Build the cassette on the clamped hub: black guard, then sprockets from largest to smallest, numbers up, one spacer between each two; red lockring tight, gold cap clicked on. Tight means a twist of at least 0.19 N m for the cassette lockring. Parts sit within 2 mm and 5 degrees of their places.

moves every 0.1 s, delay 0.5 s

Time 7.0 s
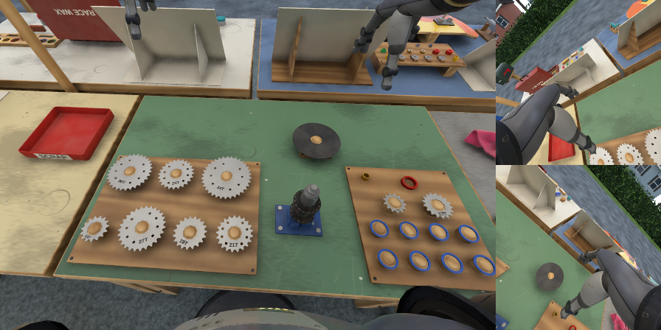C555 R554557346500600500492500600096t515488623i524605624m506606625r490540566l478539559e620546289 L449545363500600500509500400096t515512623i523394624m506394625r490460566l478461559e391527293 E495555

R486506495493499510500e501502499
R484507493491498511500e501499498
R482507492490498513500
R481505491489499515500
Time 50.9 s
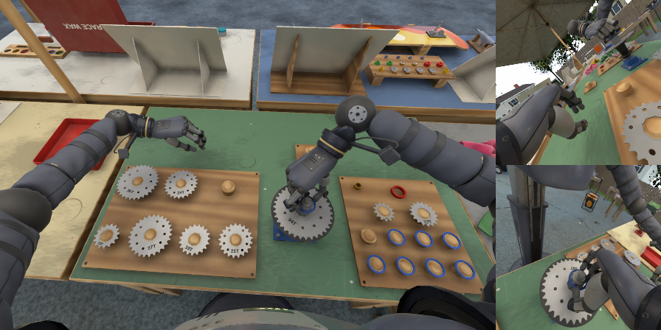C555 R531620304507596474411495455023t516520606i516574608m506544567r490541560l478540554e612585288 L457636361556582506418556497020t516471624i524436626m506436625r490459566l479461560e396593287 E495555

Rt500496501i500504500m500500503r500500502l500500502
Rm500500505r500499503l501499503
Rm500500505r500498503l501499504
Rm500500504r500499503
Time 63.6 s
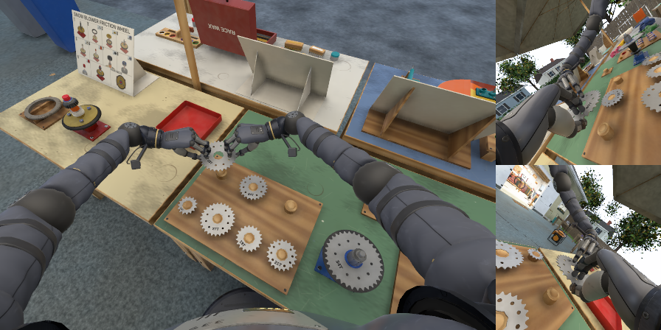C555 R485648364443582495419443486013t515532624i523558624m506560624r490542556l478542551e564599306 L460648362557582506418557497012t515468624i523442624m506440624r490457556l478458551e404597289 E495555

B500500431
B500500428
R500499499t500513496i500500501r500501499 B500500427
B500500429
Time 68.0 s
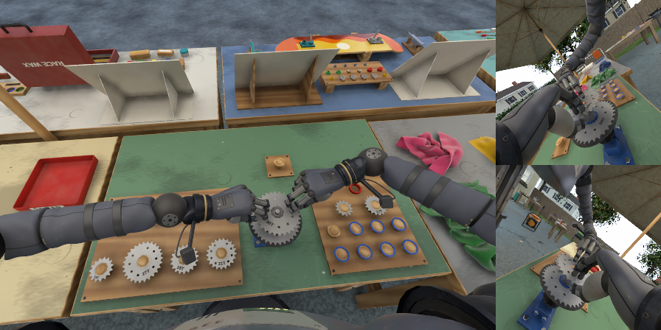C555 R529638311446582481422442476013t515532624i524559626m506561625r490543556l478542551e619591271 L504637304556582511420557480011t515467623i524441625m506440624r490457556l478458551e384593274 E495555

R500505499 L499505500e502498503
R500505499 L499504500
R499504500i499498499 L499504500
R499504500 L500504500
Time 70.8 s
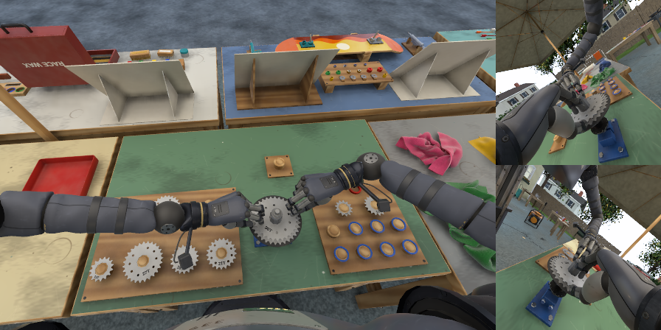C555 R534644313448584482420445475020t515529624i523564625m506564625r490541560l478540554e618592270 L499644304558581512422559481018t515470624i524436626m506437625r490459558l478460552e384582282 E495555

R500500500 L500500500r500500502
Lr500500502
Lr500500502
Rt500496501i499506502m499496497 Ll501501501
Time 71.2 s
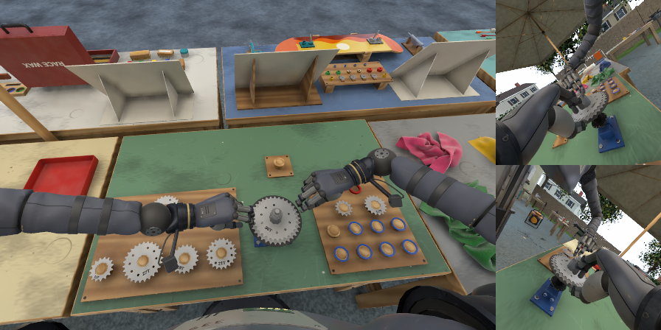C555 R539643315448584482420445475020t515529624i524564625m507565626r490540565l479539559e620590270 L494642302558580512422559481019t515470624i524436626m506436625r490460563l478460557e380576281 E495555

Rt500483502i498520503m498485485
Rt500470501i497532501m499479468
Rt501468498i494531497m501487461
Rt500475496i494520495m501495468
Rt500487497i495509497m501500484
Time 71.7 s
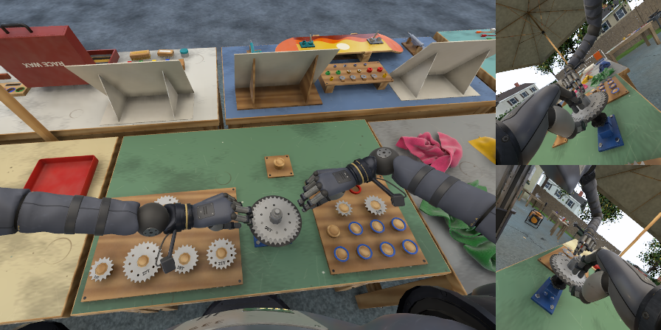C555 R539643315448584482420445475023t515527625i523568627m506561623r490540566l479539559e620590270 L494642302558581512422559481019t515470624i524436626m507436625r490460566l479461559e380576281 E495555

Rm500500493
hold
hold
R501492499 L498492500
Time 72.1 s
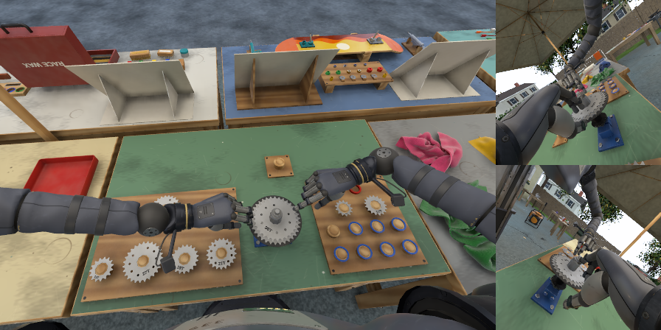C555 R539643315448584482420445475064t515493624i518601625m506544581r490540566l479539559e620590270 L494642302558581512422559481019t515470624i524436626m507436625r490460566l479461560e380576281 E495555

R503485497500499499500t500508501i500496501 L494485499500501500500
R510485491500497495500t500515501i499489501 L481490497500504500500
R517489484500494491500t500515498i500488501 L467500495501507500500
R522499480501492488500t500512493i500487494 L457508496501509500500e494468502
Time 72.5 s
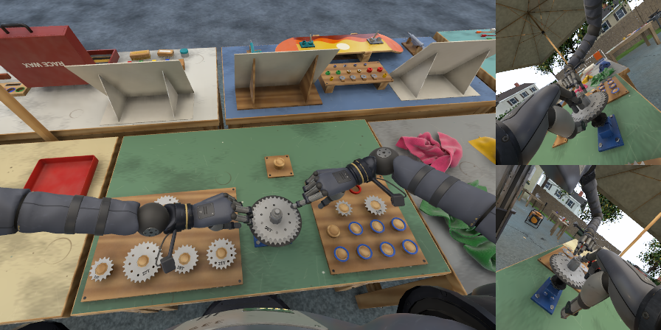C555 R539643315448584482420445475072t515488623i515605624m506544575r490540566l479539559e620590270 L494642302558581512422559481019t515470624i524436626m507436625r490460566l479461560e380576281 E495555

R524509478501492487500t501512486i500487487 L453512494500510501500e490478493
R523517479500492487500t501510488i500489488 L451514493500510501500e489488488
R520523480500491487500t500503499i500496498m500500499r500500499 L452515493501510501500e489494486
R518527482501491486500t500501496i500499496m501500500r500501500 L452515493500511501500e489500484
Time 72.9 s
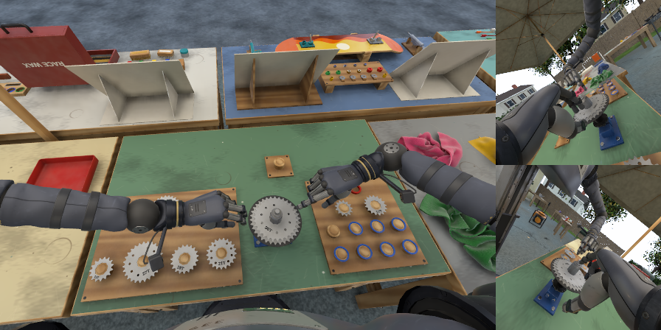C555 R545637310458588480417453469049t515504623i515593625m506544575r490540566l479539559e623584268 L483639301559580509421560487019t515470624i524436626m507436625r490460566l479461560e378565283 E495555

R517530484501491486500t498501496i500500495m501500500 L452515493500511501500e489504482
R516531485500491487500t499501494m500500501 L452515493500511501500e490510481
R515530485501492487500t500500498i500499497m499500500 L452515493500511501500e491512481
R514527487501492488500 L452515493501510501500e493513483
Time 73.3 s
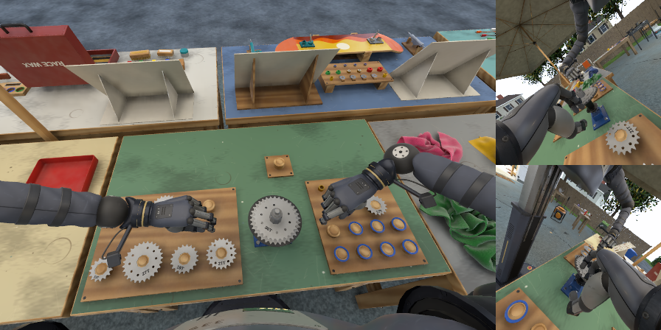C555 R555644302477594477414469459032t516515612i515580614m506544574r490540566l479539559e626580266 L465644298559581502419559498019t515470624i524436626m507436625r490460566l479461560e373558278 E495555

R511524489500493490500t501500500i500499499r500499500 L452514494501510501500e496514487
R508522491500496493500 L452514494501510501500e497516487
R506519494501498497500 L453515494500510501500e500516492
R503515497 L457514494500509500500e503515497
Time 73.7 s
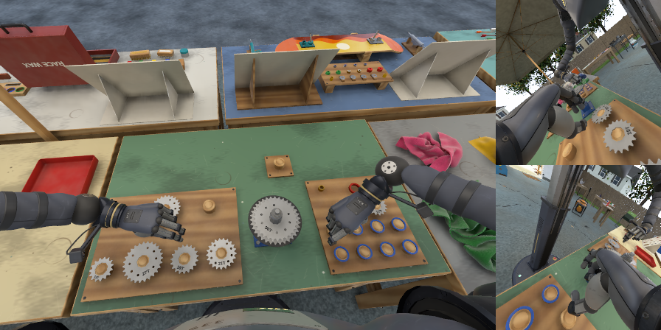C555 R563658294500597477416487448031t515515607i516579609m506544575r490541566l479539559e625582266 L443650294558581493420558512019t515470624i524436626m507436625r490460566l479461560e368562269 E495555

R502510499 L463512495501508500500e504513502
R501505500 L471513495500506501500
L480514497500504501500
R500500500 L489513499
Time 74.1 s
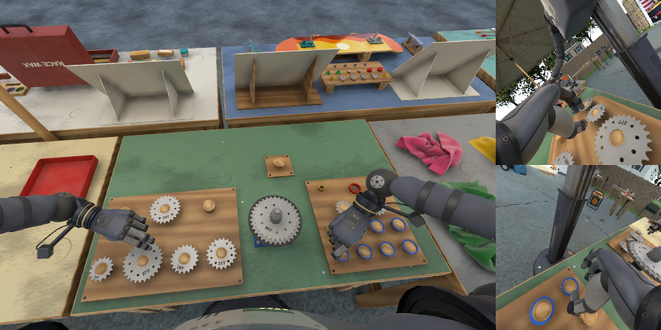C555 R568669290512597478419496442031t516515607i516578608m506544574r490540566l479539559e624585267 L420657291556582485422558526019t515470624i524436626m507436625r490460566l479461560e367568264 E495555

L496511499
L499507500
hold
hold
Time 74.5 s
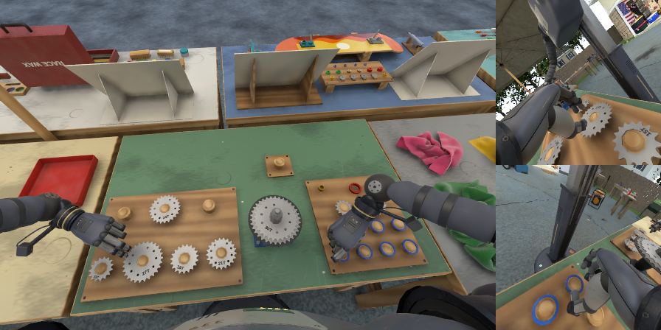C555 R568670290512597478419496442031t516515607i516578608m506544574r490540566l479539559e623586267 L408663289554582481425557532019t515470624i524436626m507436625r490460566l479461560e369573265 E495555

hold
R500505500500500499500
R499511500
R499513501499500500500
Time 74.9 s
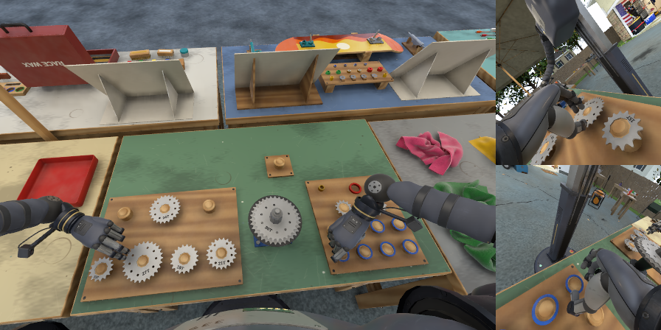C555 R568670290512597478419496442031t516515607i516578608m506544574r490540566l479539559e623586267 L408665289554582481425557532019t515470624i524436626m507436625r490460566l479461560e371576266 E495555

R499513501499500500500
R500511500e496503504
R500507500500500499500
R500503501
hold
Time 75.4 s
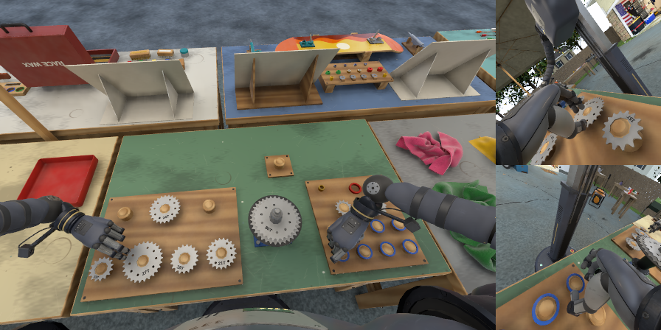C555 R568674290512597478419497442031t516515607i516578608m506544574r490540566l479539559e622589267 L408665289554582481424557532019t515470624i524436626m507436625r490460566l479461560e371576266 E495555

hold
Rt500503499i500496500
Rt501505499i501495500
Ri501495500
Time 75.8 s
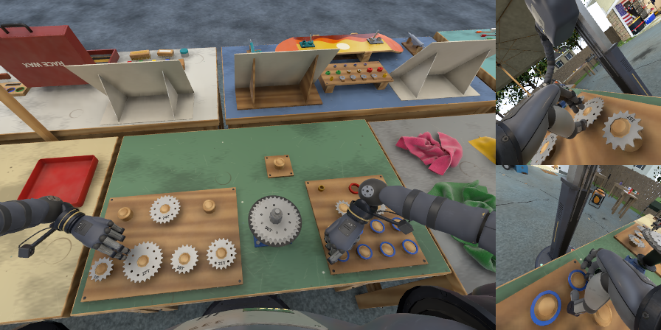C555 R568678291513596477419497442031t516515607i516578608m506544574r490540566l479539559e620590269 L408665289554582481424557532019t515470624i524436626m507436625r490460566l479461560e371576266 E495555

Rt501505500i501496500
Rt500502499i500498499
Rt500503499i500496498m500500498r500501498l500500499
Rm501500497r500500497l500500498
Rt500504499m501500497l500500497
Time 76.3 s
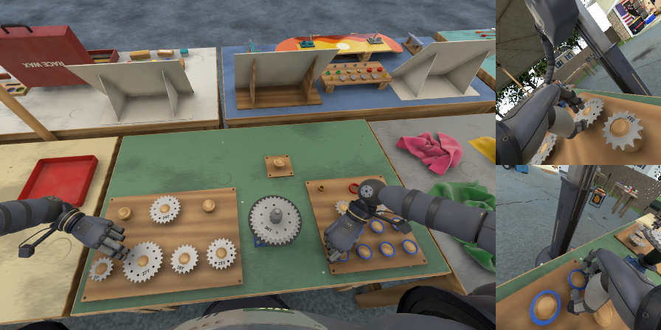C555 R568678291513596477419497442026t516518606i516575608m506544574r490540566l479539559e620590269 L408665289554582481424557532019t515470624i524436626m507436625r490460566l479461560e371576266 E495555

Ri501495499m500500497r500500497
hold
Rt500506499i501494499m500500497r500501498l500501498
R500499500
Rt500507498i501492498m500500497r500501498l500501498
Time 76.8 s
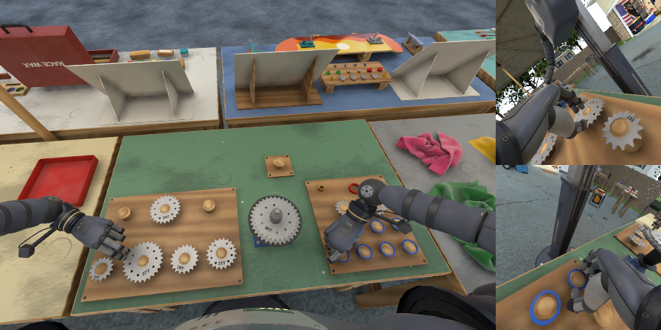C555 R568678291513596477419497442024t517520606i517574607m506544570r490540562l479539556e620590269 L408665289554582481424557532019t515470624i524436626m507436625r490460566l479461560e371576266 E495555

R500499500
R500498500t500509498i501491497m500500497r499501497l500501498
hold
hold
Ri502490497m500501498r500501498l500500499
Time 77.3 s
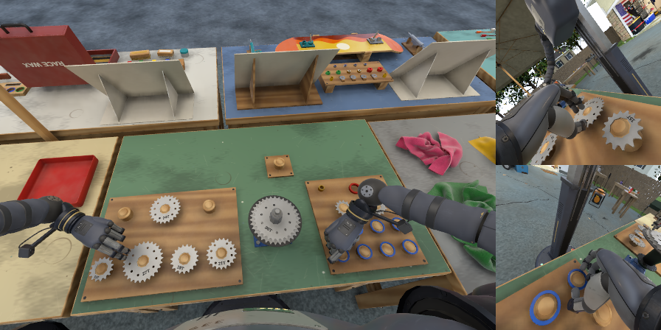C555 R568678291513596477419497442024t516520607i517574608m506544567r491541560l478541554e620590269 L408665289554582481424557532019t515470624i524436626m507436625r490460566l479461560e371576266 E495555

hold
R500499500
R500493500t501508498i501492497l501500499
R499485500t501507498i501493497
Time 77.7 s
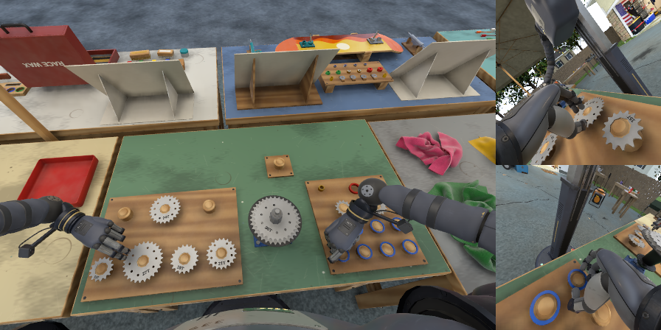C555 R568677291513596477419497442024t516520607i516574608m506544565r490542558l478542552e620590269 L408665289554582481424557532019t515470624i524436626m507436625r490460566l479461560e371576266 E495555

R496474501t501506499i501494498
R492466503
R482463507500500501500t500505498i500494498
R471462510i500495498
